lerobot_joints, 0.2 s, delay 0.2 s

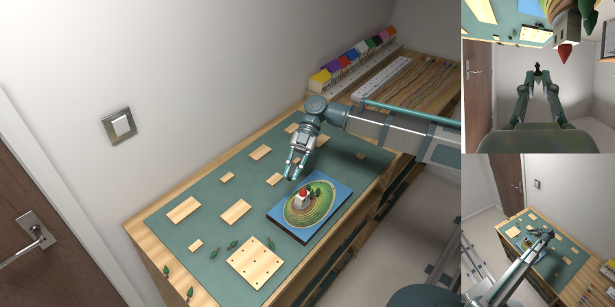R joints -12 89 81 81 59 -93 82, 605 312 1020, -24 83 -51, -95 -32 -7, 15. Torso joints 659. Base. Camera 247 843 1696, 56 -48 -68, -69 -72 -7
{"j1.pos": -11.5, "j2.pos": 88.8, "j3.pos": 81.3, "j4.pos": 81.2, "j5.pos": 59.3, "j6.pos": -93.4, "j7.pos": 82.2, "grip.pos": 15, "t1.pos": 658.8, "forward.pos": 0.0, "left.pos": 0.0, "turn_left.pos": 0.0}

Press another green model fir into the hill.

{"j1.pos": -0.3, "j2.pos": 74.9, "j3.pos": 71.6, "j4.pos": 71.5, "j5.pos": 86.2, "j6.pos": -101.2, "j7.pos": 74.5, "grip.pos": 0, "t1.pos": 658.8, "forward.pos": 0.0, "left.pos": 0.0, "turn_left.pos": 0.0}
